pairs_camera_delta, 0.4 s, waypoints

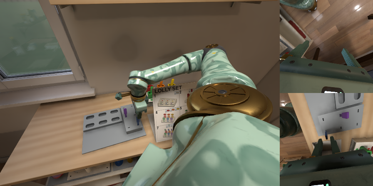R -9 108 577, -1 73 68, -30 -65 70, 26. L -470 639 216, 0 73 68, -58 55 -60, 110. Base. Head -54 43. Camera 1415, 0 -73 -68

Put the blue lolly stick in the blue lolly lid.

R: position x=-2 y=+32 z=+28 rotation rx=-0.2 ry=+0.5 rz=-0.1 | L: position x=+0 y=+0 z=+0 | base forward=+0 left=+0 turn_left=+0.0 | head pan=+0.1 tilt=+0.0
